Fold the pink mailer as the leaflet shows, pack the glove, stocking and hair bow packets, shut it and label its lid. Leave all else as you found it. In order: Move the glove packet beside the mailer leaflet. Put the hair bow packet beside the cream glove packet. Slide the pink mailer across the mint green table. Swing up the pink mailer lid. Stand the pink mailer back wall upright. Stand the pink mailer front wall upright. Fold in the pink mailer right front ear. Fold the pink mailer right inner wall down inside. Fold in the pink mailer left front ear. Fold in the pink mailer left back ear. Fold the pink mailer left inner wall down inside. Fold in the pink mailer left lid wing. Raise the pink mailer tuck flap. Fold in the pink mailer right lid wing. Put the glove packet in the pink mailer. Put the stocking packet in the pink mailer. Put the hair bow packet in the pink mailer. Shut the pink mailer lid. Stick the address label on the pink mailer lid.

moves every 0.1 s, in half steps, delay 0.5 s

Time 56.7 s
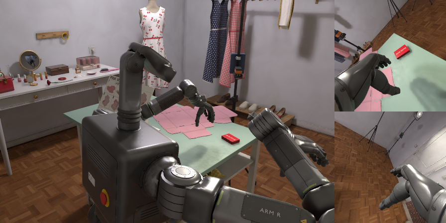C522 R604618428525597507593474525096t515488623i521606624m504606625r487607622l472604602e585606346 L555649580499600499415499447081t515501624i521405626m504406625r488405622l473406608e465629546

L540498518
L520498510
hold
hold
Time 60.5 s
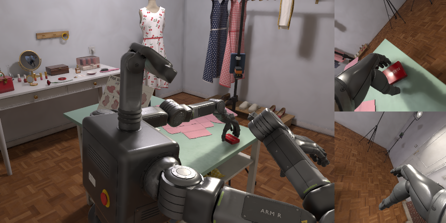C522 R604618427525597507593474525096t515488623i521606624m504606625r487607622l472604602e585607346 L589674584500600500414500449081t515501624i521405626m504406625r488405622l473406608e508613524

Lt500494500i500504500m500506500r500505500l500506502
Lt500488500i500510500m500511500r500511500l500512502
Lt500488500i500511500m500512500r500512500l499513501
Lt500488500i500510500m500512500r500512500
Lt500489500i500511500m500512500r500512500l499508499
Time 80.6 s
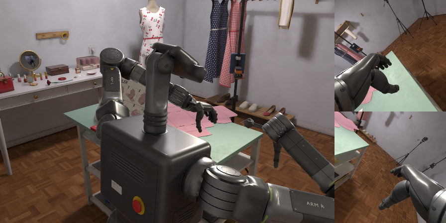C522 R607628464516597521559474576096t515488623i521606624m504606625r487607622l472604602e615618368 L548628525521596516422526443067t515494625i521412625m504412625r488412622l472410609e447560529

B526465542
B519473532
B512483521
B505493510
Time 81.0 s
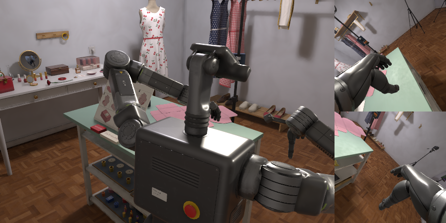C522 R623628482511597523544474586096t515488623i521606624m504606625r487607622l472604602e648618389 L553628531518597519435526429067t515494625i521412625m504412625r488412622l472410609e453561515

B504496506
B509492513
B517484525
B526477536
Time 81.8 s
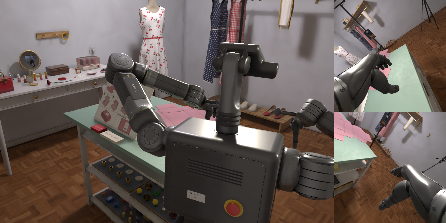C522 R631627498508596525530474592096t515488623i521606624m504606625r487607622l472604602e674618413 L554628536515596522447527420067t515494625i521412625m504412625r488412622l472410609e460561504

B549459568
B551458570
B551458571
B549459569
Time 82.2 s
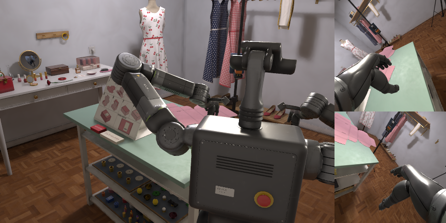C522 R637628519504597526516474595096t515488623i521606624m504606625r487607622l472604602e689618437 L556628545511596524459526413067t515494625i521412625m504412625r488412622l472410609e466560500

B547460565
B542464558
B537468553
B531473545
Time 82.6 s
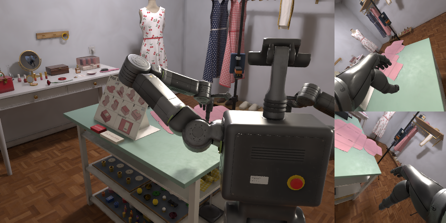C522 R638628549499597526496474596096t515488623i521606624m504606625r487607622l472604602e706618480 L553628557506596526478526406067t515494625i521412625m504412625r488412622l472410609e474561495

B524479534
B517484524
R498496496 B509491514
hold
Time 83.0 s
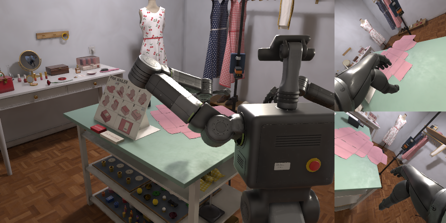C522 R633628577494597525477474594096t515488623i521606624m504606625r487607622l472604602e713618523 L548628568501597526496526404067t515494625i521412625m504412625r488412622l472410609e482561491

hold
hold
hold
hold
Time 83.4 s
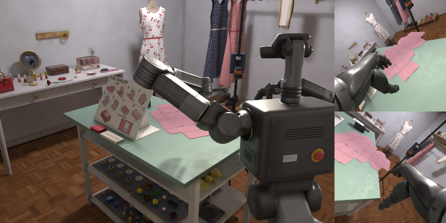C522 R628628589491597524468474591096t515488623i521606624m504606625r487607622l472604602e713618547 L544628573499597526506526404067t515494625i521412625m504412625r488412622l472410609e487561489

hold
hold
hold
hold
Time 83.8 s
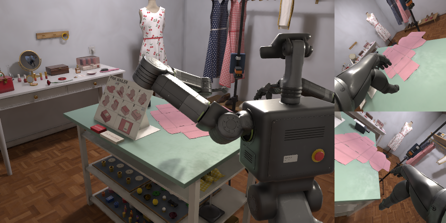C522 R627627589491597525468474591096t515488623i521606624m504606625r487607622l472604602e713618548 L544628572499596526506526404067t515494625i521412625m504412625r488412622l472410609e488560489

hold
hold
Le492514502
Le480538506
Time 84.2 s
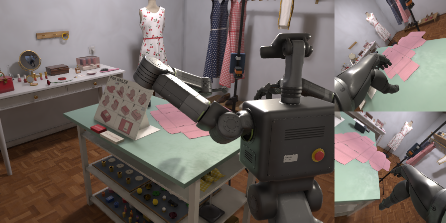C522 R628628590491597524468474591096t515488623i521606624m504606625r487607622l472604602e713618548 L544628573498597526506526404067t515494625i521412625m504412625r488412622l472410609e488560489

Le472556508
Le472562508
Le476560508
Le480562510
Le482560510
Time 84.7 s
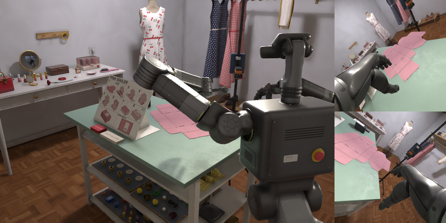C522 R628628589491597524468474591096t515488623i521606624m504606625r487607622l472604602e713618548 L544628573498597526506526404067t515494625i521412625m504412625r488412622l472410609e488561490

Le486558510
Le488552508
Le492550510
hold
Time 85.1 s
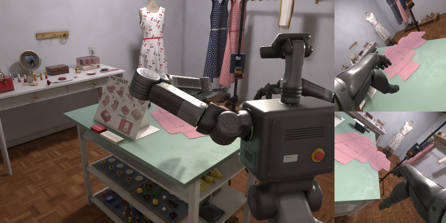C522 R628628589491597524468474591096t515488623i521606624m504606625r487607622l472604602e713618548 L544628573498597526506526404067t515494625i521412625m504412625r488412622l472410609e482573491

hold
hold
hold
hold
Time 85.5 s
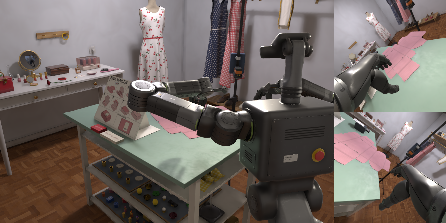C522 R628628589491597524468474591096t515488623i521606624m504606625r487607622l472604602e713618548 L544628573499597526506526404067t515494625i521412625m504412625r488412622l472410609e479585493

L498498498
L494496498
L488496496500498502500
L482494496500496504500
L474492494500494506500
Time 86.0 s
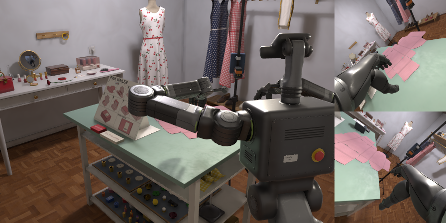C522 R628628589491597524468474591096t515488623i521606624m504606625r487607622l472604602e713618548 L544628573498597526506526404067t515494625i521412625m504412625r488412622l472410609e479588494

L468490494502494506500e494492478
L462490492502492506500e494484472
L456488492500492506500e494486470
L452488490500490506500e492484464
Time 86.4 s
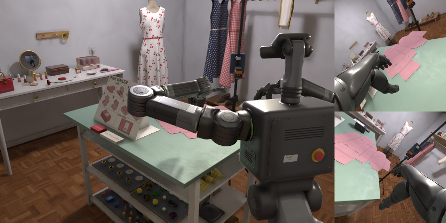C522 R628628589491597524468474591096t515488623i521606624m504606625r487607622l472604602e713618548 L542628572497597526507526404067t515494625i521412625m504412625r488412622l472410609e478588493

L446486486500488506500e492486460
L442486482502488506500e492490454
L440486480502488504500e492494450
L438488478500488504500e492496448
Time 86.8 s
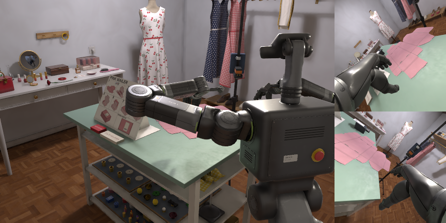C522 R628628589491597524468474591096t515488623i521606624m504606625r487607622l472604602e713618548 L535626572492596527510527404067t515494625i521412625m504412625r488412622l472410609e477587489

L438488476500486502500e492502448
L438488474500486500500e492508446
L440492472500486498500e494514448
L444496470500488496500e494522446
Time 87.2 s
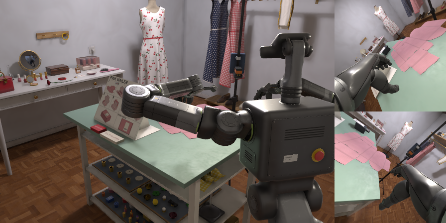C522 R628628589491597524468474591096t515488623i521606624m504606625r487607622l472604602e713618548 L523624569486596526517528406067t515494625i521412625m504412625r488412622l472410609e475584480

L450500470502488494500e496526448
L456502472502490492500e496534452
L466508474502492490500e498540458
L474512478502494488500e498548462
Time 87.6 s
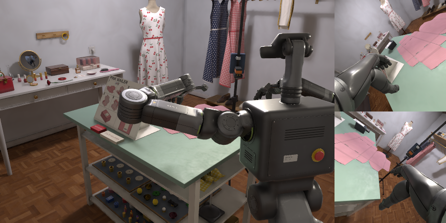C522 R628628589491597524468474591096t515488623i521606624m504606625r487607622l472604602e713618548 L510622564484595525525528408067t515494625i521412625m504412625r488412622l472410609e474585469

L484516482502496486500e498554474
L494518488502498484500e500556480
Re500500500 L502520496502500484500e500556490
L510522502504502484500e502558498
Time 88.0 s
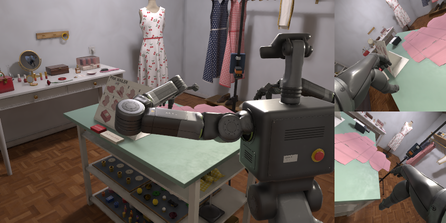C522 R628628589491597524468474591096t515488623i521606624m504606625r487607622l472604602e713618548 L500623558487596525534528410067t515494625i521412625m504412625r488412622l472410609e473590459

L520522512504504484500e502560512
L528526516502504484500e502562522
L534522522502504486500e502554528
L540522526502504486500
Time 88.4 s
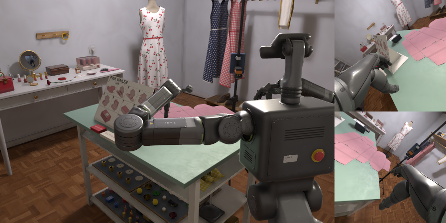C522 R628628589491597524468474591096t515488623i521606624m504606625r487607622l472604602e713618548 L498627555497596526539525411067t515494625i521412625m504412625r488412622l472410609e472601452

R502498500 L546516530504506488500e506542542
L552512534504508490500e506536548
L560508536502510492500e506528556
L564504534502512496500e508520562
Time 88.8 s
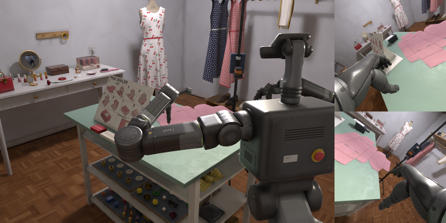C522 R628628589491597524468474591096t515488623i521606624m504606625r487607622l472604602e713618548 L502631558508596528539523411067t515494625i521412625m504412625r488412622l472410609e473613454

L566500534502512498500e508512562
L568498532502512500500e510506564
L570492530502514504500e510498564
L568492526504514506500e512490564
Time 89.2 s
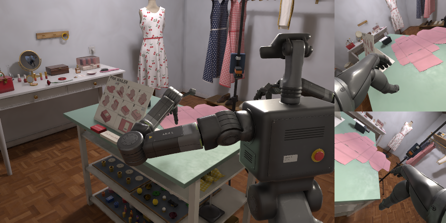C522 R628628589491597524468474591096t515488623i521606624m504606625r487607622l472604602e713618548 L512635564517594529537522410067t515494625i521412625m504412625r488412622l472410609e474622463

L566488524504514506500e510486560
L562488522504514508500e512482558
L558486520504514510500e514476556
L554488516502512512500e514472552
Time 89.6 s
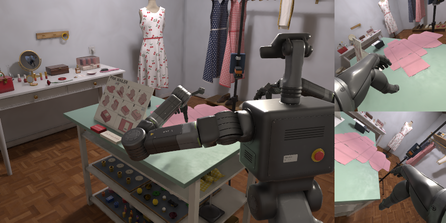C522 R628628589491597524468474591096t515488623i521606624m504606625r487607622l472604602e713618548 L525635571520594529529522407067t515494625i521412625m504412625r488412622l472410609e475625476

L550488512502510512500e514470548
L544488510504510512500e514468542
L538488508504508512500e510468536
L534488506504508512500e512468534
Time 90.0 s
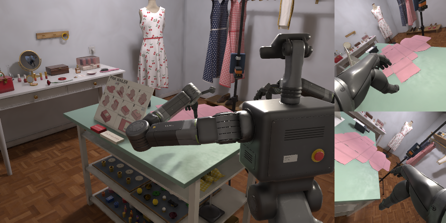C522 R628628590491597524468474591096t515488623i521606624m504606625r487607622l472604602e713618548 L539634577518594529518526405067t515494625i521412625m504412625r488412622l472410609e478622489

L528490506504506512500e512470530
L524492504504506512500e510472524
L520492502502506510500e510476520
L516492502502504508500e508478516
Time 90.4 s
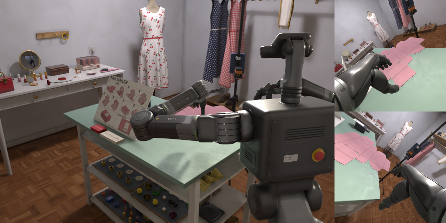C522 R628628589491597524468474591096t515488623i521606624m504606625r487607622l472604602e713618548 L548632580512595529509529405067t515494625i521412625m504412625r488412622l472410609e481616499

L510492502502502508500e508482514
L508494500502502506500e506488510
L506496500e504492506
hold
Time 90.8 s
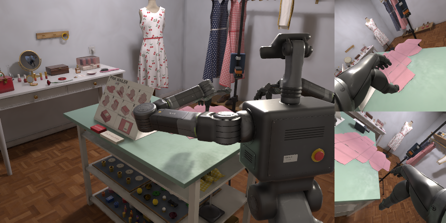C522 R628628590491597524468474591096t515488623i521606624m504606625r487607622l472604602e713618548 L553630581505595531502531405067t515494625i521412625m504412625r488412622l472410609e483610505

hold
hold
Rt502501500i500501499
Rt527518502i501506497m500506499r500502499 L500498498500500502500
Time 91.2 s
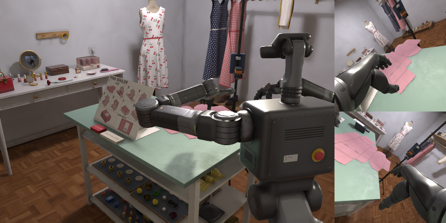C522 R628628589491597524468474591096t515488623i521606624m504606625r487607622l472604602e713618548 L555629582501595532499532405067t515494625i521412625m504412625r488412622l472410609e484606508

Rt554548492i503523488m500519496r499511496l498503498
Rt556575473i504530481m500533487r497525488l495507495
Rt523587456i504526480m500533484r496528484l491514489
Rt487570460l491516486
Rm501511491r498510491l493511489
Rt490513491i501501499r499505495l497505494
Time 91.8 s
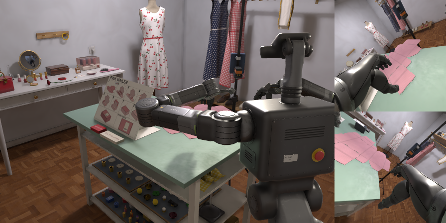C522 R628628589491597524468474591096t523492624i521607623m504608625r487607621l472604602e713618548 L555629582501595532499532405067t515494625i521412625m504412625r488412622l472410609e485606508

Rt494501502i501494506m500485510r500498502
Rt493491511i502485513m500430518r502463519l501484511
Rt485485516i503481514m501396484r505413506l509442513
Rt478483513i502479513m501416449r507405461l516420483
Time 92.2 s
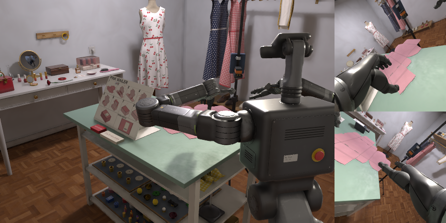C522 R628628590491597524468474591040t573587584i526639602m504646610r484637606l464617593e713618548 L555629582500595532498532405067t515494625i521412625m504412625r488412622l472410609e485606508

Rt481486508i501485508m501464444r505441440l514441454
Rt488495501i499490505m500495470r502484457l510477458
Rt496497500l503498482
Rt500497501m500500496r500501494l501500494
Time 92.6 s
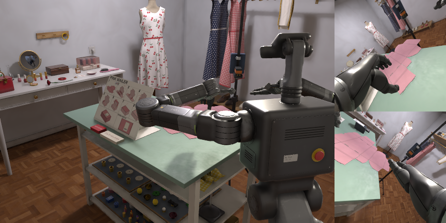C522 R628628590491597524468474591015t557598581i527634607m504623622r484630611l461617592e713618548 L555629582500595532498532405067t515494625i521412625m504412625r488412622l472410609e485606508

Rm500500498r500502495l500501496 Lt502499500i500498500
Rt500498501r500500498 Lt525485500i501485498m500492501r499498500
Rt500499500r500501499 Lt550461490i502468491m500471499r499488499l498495498
Rt499500499 Lt552438472i504459481m500456493r497467493l495486494
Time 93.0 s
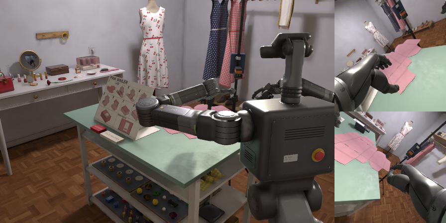C522 R628628589491597524468474591000t534581594i529612620m505540567r490536565l478537562e713618548 L556629582500595532498532405067t515494625i521412625m504412625r488412622l472410609e485606508

Rl500500499 Lt525427456i504466480m500453481r496458485l491476485
Lt491438459i503481486m501469482r496460478l491474480
Lt481464475i501491492l493482483
Lt487487491i501493493m500492493r499489490l496491490
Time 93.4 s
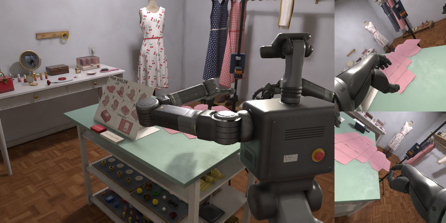C522 R628628589491597524468474591000t534578595i528610621m505540564r490537559l478537555e713618548 L555629582500595532498532405067t522491625i521408625m504410626r488411622l472410609e485606508

Lt493496499m500494494
R492506506 L494506506t497498500l499498497
R468524530502496502500 L482528530
R448542550504492502500 L470550552500502500500t499500500
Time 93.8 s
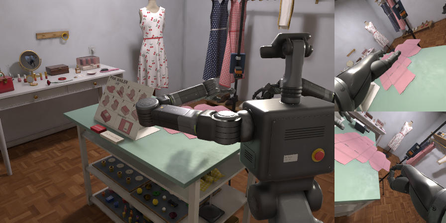C522 R628628590491597524468474591000t533578594i528610621m505540564r490538559l478537554e713618548 L555629582500595532498532405037t572411583i526363604m504356611r483366607l464387596e485606508

R438552560506490502500 L466560564t499500500
R438550560506490502500 L466558564
R438550558508490504500 L468556560502502500500e506524504
R438550558508492504500 L468556560e506520506
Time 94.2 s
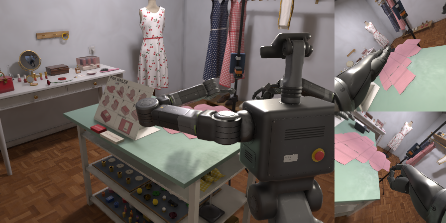C522 R627628590491597524468474591000t533578594i528610621m505540564r490538559l478537554e713618549 L555630583500595532498532405030t557397575i527356597m504347603r482355598l460380589e485606508

R440550558506492504500 L466556560
R440550560506490504500 L466556562502502500500
R440552560506490504500e448520514 L466556562
R440550560508490502500 L468556562
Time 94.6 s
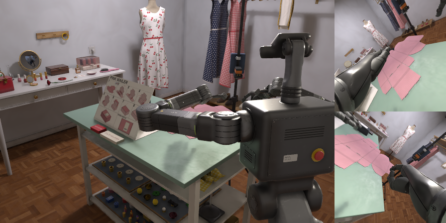C522 R616638602489596526463471588000t533578594i528610621m505540564r490538559l478537554e704625552 L549641595501595532497532405030t555396575i527356597m504347602r482355598l460380589e485612508

R438548560508492504500 L468556562500502500500
R438548558508492504500 L468556560
R438550560506492504500 L468556562
R440550560506490504500 L468556562502500500500e536514536
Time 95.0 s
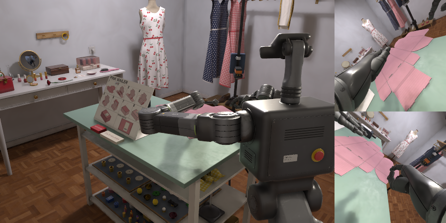C522 R603649614485595529458467585000t533578594i528610621m505540564r490538559l478537554e694631555 L542653608501595532496532405030t555396575i527356597m504347602r482355598l460380589e487616510

R442550560506490504500 L468556562502502500500
R446550556508492504500 L470556554
R454552546506494502500 L480556540
R468554532506496502500 L488554524
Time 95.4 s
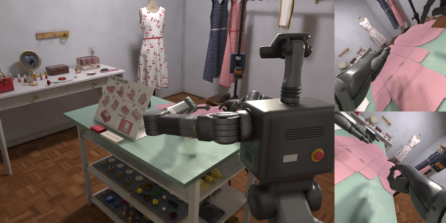C522 R590659627481593532454463581000t533578594i528610621m505540564r490538559l478537554e682635558 L535665621502595532494532405030t555396575i527356597m504347602r482355598l460380589e492621515

R484550516504498502500 L496548510
R496548502e476510492 L500542500
R502540498e484508494 L502534498
R502528498e488508494 L502524498
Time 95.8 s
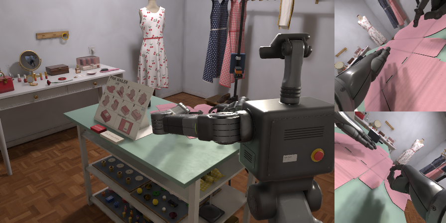C522 R578670639477592533449460576000t533578594i528610621m505540564r490538559l478537554e667637560 L528678633502595532493532405030t555396575i527356597m504347602r482355598l460380589e500623522

R504520498t500499502e490508496 L502516496i500503503
R502518500498500498500t500497504i501498501e492504498 Li500503503m500502503r500501501
L502512498i500502502l500498497
Rt501495506 Li500502501m500503504
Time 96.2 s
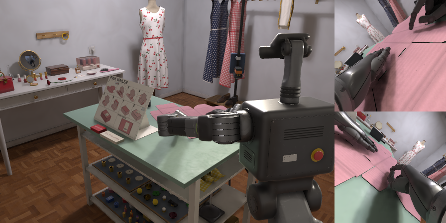C522 R574681643476591535448458574000t533578594i528610621m505540564r490538559l478537554e659639559 L526688637502595532494532406030t555396575i527356597m504347602r482355598l460380588e506628525

Rt501494506i501496501 Lm500504505r500502502l500498497
Rt501494507 Li500502502r500501501l500498496
R502510500492500492500t500493508i500495502 L502506494490500500500m500505505r500502502l500498496
R502504500482500486500t500492508 L502502494486500500500i500504505l500498496
